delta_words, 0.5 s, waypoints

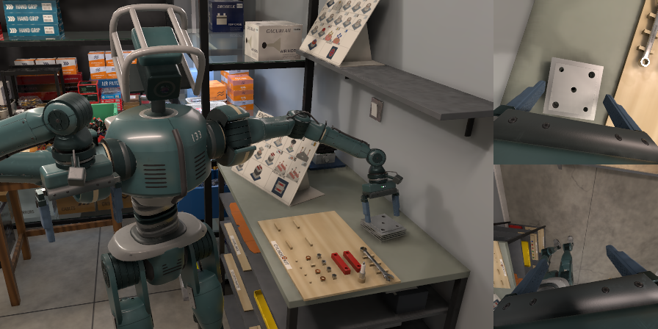R -289 424 701, 0 100 0, -82 0 -57, 110. L 487 779 1367, 15 94 -32, -93 2 -36, 110. Base. Camera 842, 0 40 92, 100 -1 0

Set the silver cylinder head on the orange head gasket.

R right 0 tipaway 0 L right 6 down 8 tipnear 9 ccw 3 tipright 3 B500500500
